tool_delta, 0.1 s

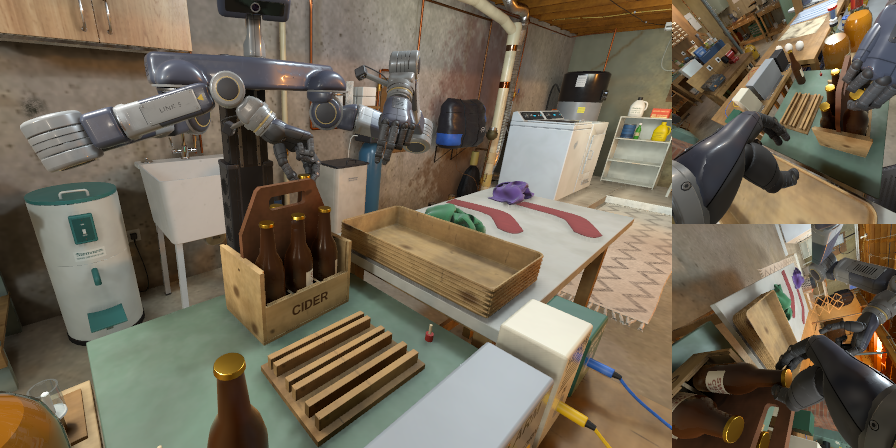R -68 181 736, 36 87 -32, 72 -5 69, 20, tips 15 29 124, 24 64 126, 6 63 125, -10 42 56, -22 42 51. L 109 131 786, -17 98 1, 5 -1 100, 45, tips 15 -17 124, 24 -76 125, 7 -77 125, -10 -40 66, -21 -39 59. Base. Camera 463, 1 36 93, 100 -3 0

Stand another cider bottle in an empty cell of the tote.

R502498502500500500485t502524491i498487496m499489495r500500500l500500500 L500500500500500500501t500500500i500499500m500500500r500499500l500500500 B500500500
